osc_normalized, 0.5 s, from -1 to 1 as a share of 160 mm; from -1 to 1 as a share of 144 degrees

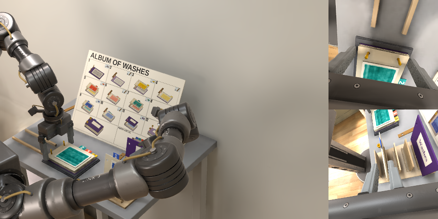R 478 -227 153, -28 67 -68, 96 16 -24, 20. L 409 116 33, -1 0 -100, 99 15 0, 106. Camera -325 -1206 1136, 57 61 -54, 72 -69 -2

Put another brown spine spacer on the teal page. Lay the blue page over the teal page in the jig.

[0.000, 0.000, 0.000, 0.000, 0.000, 0.000, 0.64, 0.025, 0.054, 0.145, -0.001, -0.001, -0.002, -0.94]
